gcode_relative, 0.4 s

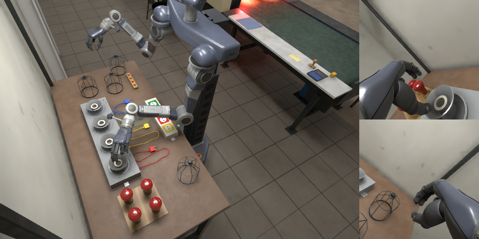R 451 -429 278, 34 5 -94, 93 14 34, 20, tips 15 29 124, 24 65 126, 7 64 125, -10 40 66, -21 39 59. L 563 292 146, 33 51 -80, -52 -61 -60, 70, tips 15 -4 124, 23 -88 126, 6 -89 125, -10 -40 66, -22 -39 59. Base. Camera 610 877 1117, -34 -52 -78, -88 48 6

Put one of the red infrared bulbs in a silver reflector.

T1 G91 G1 X0.2 Y0.4 Z0.1 A0.0 B0.0 C0.0 S20.8
T2 G91 G1 X15.5 Y91.2 Z21.7 A-9.3 B6.7 C-7.0 S68.4
